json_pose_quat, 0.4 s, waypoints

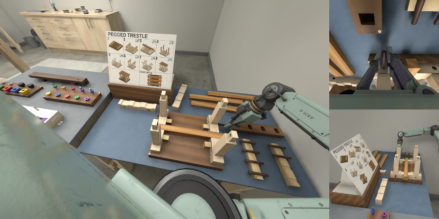R 694 -88 69, -11 29 -95, -93 -36 0, 11. Base. Head 31 49. Camera 223 41 574, 56 34 -75, 52 -85 0
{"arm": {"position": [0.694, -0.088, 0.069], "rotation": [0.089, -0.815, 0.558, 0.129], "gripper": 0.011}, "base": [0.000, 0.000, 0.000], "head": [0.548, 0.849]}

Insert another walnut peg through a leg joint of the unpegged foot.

{"arm": {"position": [0.690, -0.077, 0.069], "gripper": 0.000}}
